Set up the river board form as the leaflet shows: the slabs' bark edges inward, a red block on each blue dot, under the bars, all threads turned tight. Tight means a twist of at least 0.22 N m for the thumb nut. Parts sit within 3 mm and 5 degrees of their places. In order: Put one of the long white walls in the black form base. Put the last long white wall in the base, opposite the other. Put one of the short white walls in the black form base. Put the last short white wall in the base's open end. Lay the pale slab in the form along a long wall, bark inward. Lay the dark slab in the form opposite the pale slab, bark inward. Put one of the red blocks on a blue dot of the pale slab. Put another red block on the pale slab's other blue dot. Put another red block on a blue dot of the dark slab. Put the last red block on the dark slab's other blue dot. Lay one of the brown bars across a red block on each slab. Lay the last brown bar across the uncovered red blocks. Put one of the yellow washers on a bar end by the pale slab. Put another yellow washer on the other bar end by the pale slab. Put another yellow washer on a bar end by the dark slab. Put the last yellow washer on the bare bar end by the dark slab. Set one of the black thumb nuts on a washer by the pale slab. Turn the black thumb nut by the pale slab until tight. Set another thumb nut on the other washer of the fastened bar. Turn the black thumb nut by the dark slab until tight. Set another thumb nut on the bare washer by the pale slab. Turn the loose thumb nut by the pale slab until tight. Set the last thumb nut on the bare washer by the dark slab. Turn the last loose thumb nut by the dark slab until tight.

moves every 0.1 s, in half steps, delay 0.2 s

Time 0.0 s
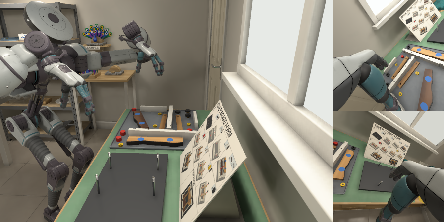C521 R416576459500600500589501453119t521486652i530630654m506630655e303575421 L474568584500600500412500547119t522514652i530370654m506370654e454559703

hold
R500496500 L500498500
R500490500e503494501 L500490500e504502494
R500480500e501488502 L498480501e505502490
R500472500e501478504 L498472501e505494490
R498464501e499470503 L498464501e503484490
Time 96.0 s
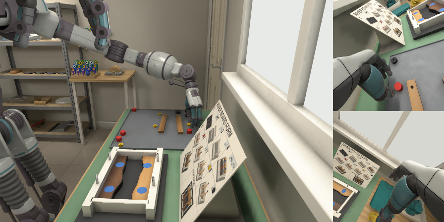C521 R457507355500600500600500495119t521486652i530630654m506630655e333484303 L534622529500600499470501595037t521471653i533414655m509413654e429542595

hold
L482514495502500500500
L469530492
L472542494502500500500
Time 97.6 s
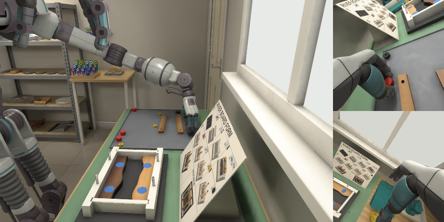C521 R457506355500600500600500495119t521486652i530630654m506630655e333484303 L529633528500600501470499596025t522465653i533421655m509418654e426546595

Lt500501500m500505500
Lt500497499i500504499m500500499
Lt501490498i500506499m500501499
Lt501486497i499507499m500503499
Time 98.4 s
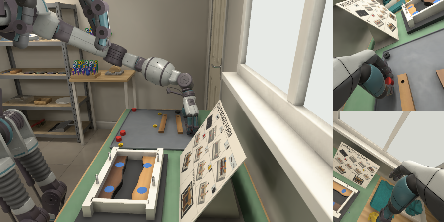C521 R457506355500600500600500495119t521486652i530630654m506630655e333484303 L529633528500600501470499596019t521463653i534424655m509422654e426546595

hold
L495490490t502488497m500505499
L490478475500502500500i498507498
L483468457500504500500m499505498
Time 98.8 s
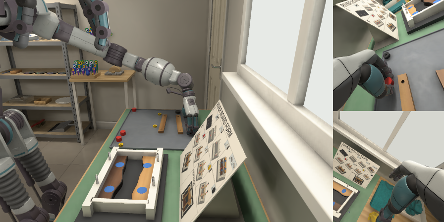C521 R457507355500600500600501495119t521486652i530630654m506630655e333484303 L529632527500600501470499596019t521463653i534425655m509422654e426545595

L476464440500506500500t502487497i499508498
L469464424500508500500
L464464411500508502500t502486496i499508497e513490493
L461466403500508502500t502486496i498508497m500505498e517488489
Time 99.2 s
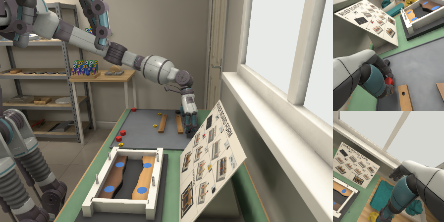C521 R457506355500600500600500495119t521486652i530630654m506630655e333484303 L524625515501600501474499597018t521463653i534425655m508423654e427544596

L461464401500508500500t502485496
L461466401498508500500
L461466403498508502500i498509497
L461468403500510502500e524496468
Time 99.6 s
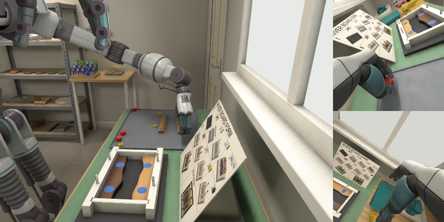C521 R457506355499600500600501495119t521486652i530630654m506630655e333484303 L516618494501600501480499598018t521462653i534425655m508423654e431542592

L461470401500510500500e527494464
L459472401498508500500e525496460
L459472399498508500500e525500456
L459472401498510502500e528500450
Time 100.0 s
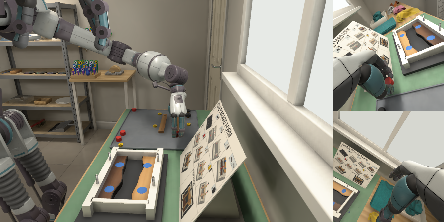C521 R457506355499600500600501495119t521486652i530630654m506630655e333484303 L507611473500600501486499599018t521462653i534425655m508423654e436541585

L459478401500510502500
L461476399500508500500
L459478399498508500500
L457490399498510500500
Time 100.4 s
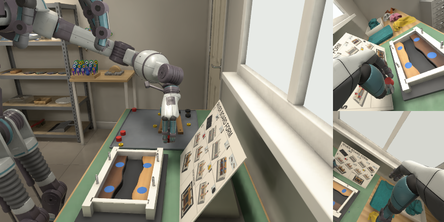C521 R457506355499600500600501495119t521486652i530630654m506630655e333484303 L500606455500600501492499600018t521462653i534425655m508423654e442542573

L459502399500510500500e523506427
L459512399500508500500e522508423
L461518399498508500500e516514423
L461524405498508500500
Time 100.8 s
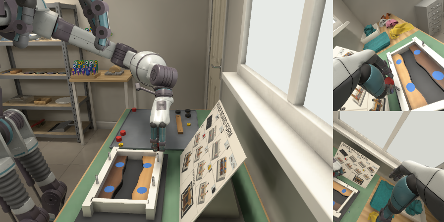C521 R457506355499600500600501495119t521486652i530630654m506630655e333484303 L490605430500600501500499600018t521462653i534425655m508423654e446543558

L464522413500508500500
L471524428500506498500
L476532444498506498500
L483534463498504500500
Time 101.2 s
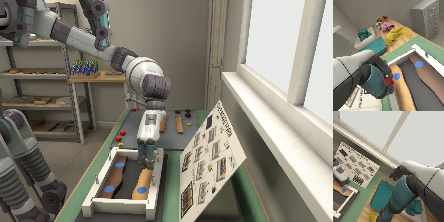C521 R457506355499600500600501495119t521486652i530630654m506630655e333484303 L483610413499600501505499600018t521462653i534425655m508423654e448547542

L490526477
L497516490
hold
hold
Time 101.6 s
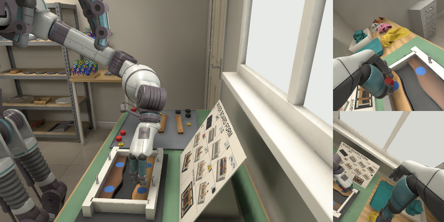C521 R457506355500600500600500495119t521486652i530630654m506630655e333484303 L480616406500600500507500600018t521462653i534425655m508423654e447550537

hold
L500506502
L498514504
L498520504
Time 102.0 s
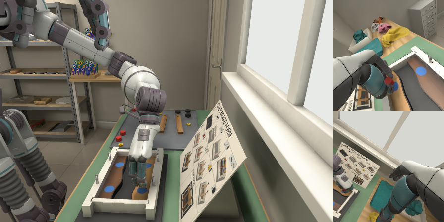C521 R457506355500600500600500495119t521486652i530630654m506630655e333484303 L480617406500600500507500600018t521462653i534425655m508423654e446551537

L500520502
L502520500
L500522500
L500518500
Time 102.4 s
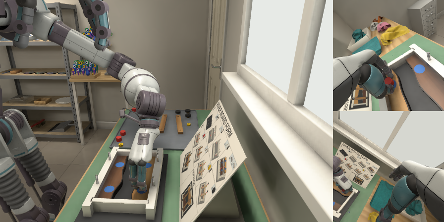C521 R457506355500600500600500495119t521486652i530630654m506630655e333484303 L480621407500600500507500600018t521462653i534425655m508423654e445553537

L500512500
L500504500e504494498
hold
hold
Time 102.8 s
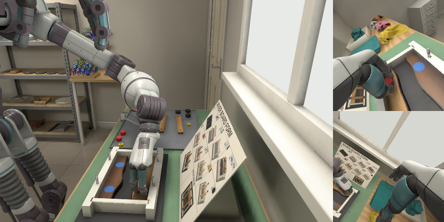C521 R457506355500600500600500495119t521486652i530630654m506630655e333484303 L480623406500600500507500600018t521462653i534425655m508423654e445553536

hold
hold
Lt501489497i499507498m500504498
Lt500496499i500502499m500501499
Lt500501500i500499500m500499500
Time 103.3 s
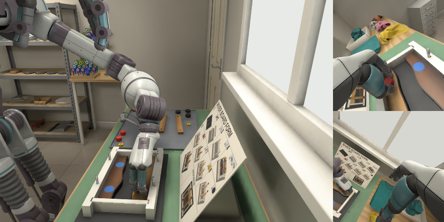C521 R457506355500600500600500495119t521486652i530630654m506630655e333484303 L480624406500600500507500600018t521462653i534425655m508423654e445553536

hold
Lt500501500i499499500m500499500
Lm500499500
Lt500503500i500497500m500497500
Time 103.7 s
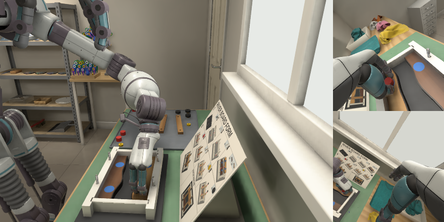C521 R457506355500600500600500495119t521486652i530630654m506630655e333484303 L480624407500600500507500600022t521464653i534423655m508421654e445553536

Lt500505500i500495500m500495500
Li500496500m500496500
Lt501500500i500496500m500499500
Li500498500
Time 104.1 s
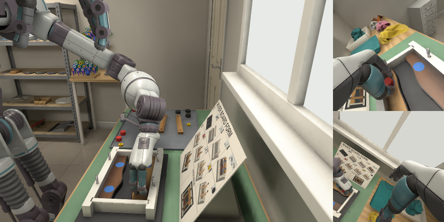C521 R457506355500600500600500495119t521486652i530630654m506630655e333484303 L480624407500600500507500600031t521469653i534419655m508416654e445553536

hold
Lt500499500
Li500501500
hold
L500498500
L500480500
L500460506t500501500i500498500m501499501
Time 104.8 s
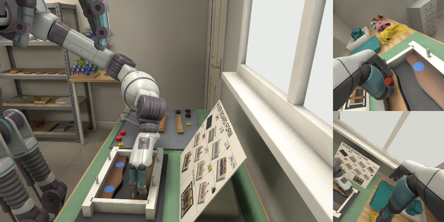C521 R457506355500600500600500495119t521486652i530630654m506630655e333484303 L480624407500600500507500600029t521467653i534417655m508417654e445553536

L494454528500496500500t500504500i500496500m501496501
L486464557502492500500
L478476583500490500500m500498500
L475484598500488500500e480492607
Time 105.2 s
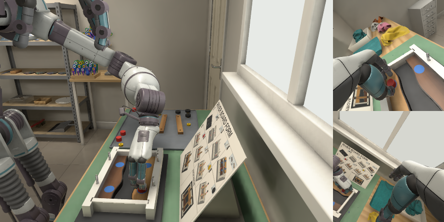C521 R457507355500600501600500495119t521486652i530630654m506630655e333484303 L478616412500600500504500600035t521470653i534414655m509414655e446550544

L472492606500486502500e474492612
L474492606500486502500
L472496606502488502500
L474496606502488500500
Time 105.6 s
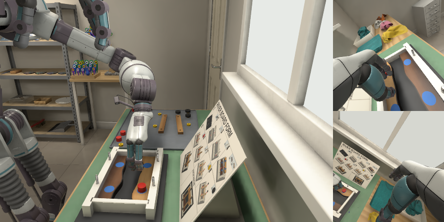C521 R457507355500600501600500495119t521486652i530630654m506630655e333484303 L472613434500600500494500600037t521471653i534414655m509414655e440549568

L474496606500486500500
L474500606500486502500
L472502606502486502500e445478594
L474502606502486502500e443474592
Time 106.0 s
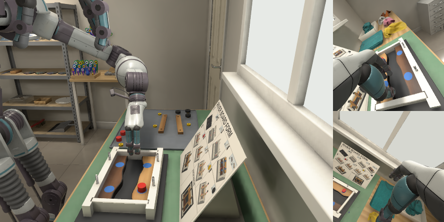C521 R457506355500600501600500495119t521486652i530630654m506630655e333484303 L467612457501600500484500599037t521471653i534414655m509414655e429547590

L474504604500488500500e435474590
L473512604500488502500e430476585
L474510604502486500500e428470581
L472516606502486500500e426468577
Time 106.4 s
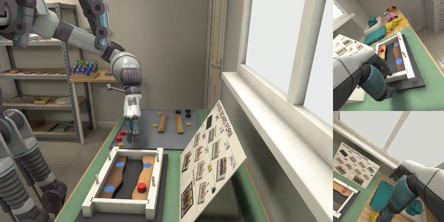C521 R457507355500600501600500495119t521486652i530630654m506630655e333484303 L462613476501600500476500597037t521471653i534414655m509414655e415542609

L473518604500486500500
L475518604500486502500
L474516604500488502500
L475518600502488502500
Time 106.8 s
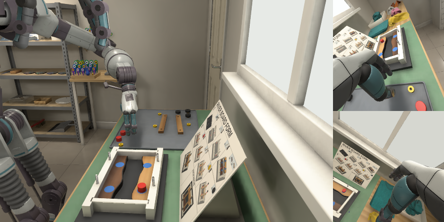C521 R457507355500600501600500495119t521486652i530630654m506630655e333484303 L456616499501600500466500594037t521471653i534414655m509414655e399535625

L477518591502488500500
L480518579500490500500
L483518565500492500500
L488514549502494500500
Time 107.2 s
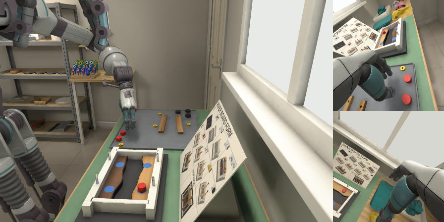C521 R457506355500600501600500495119t521486652i530630654m506630655e333484303 L451619519500600500458500591037t521471653i534414655m509414655e384526636

L492508528
hold
hold
hold
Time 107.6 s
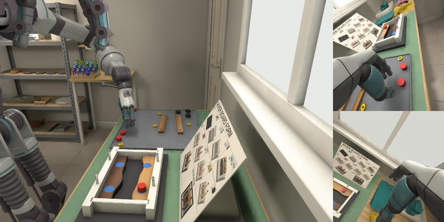C521 R457506355500600500600500495119t521486652i530630654m506630655e333484303 L449621528500600500454500589037t521471653i534414655m509414655e380523638

hold
L483512489500492500500
L468526478498486502500
L467538480498486502500
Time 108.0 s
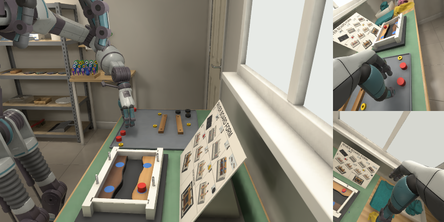C521 R457506355500600500600500495119t521486652i530630654m506630655e333484303 L448622527500600501453499588037t521471653i534414655m509414655e380524638

L481540489
L490536493500496498500e502516494
L498528496
L502516500
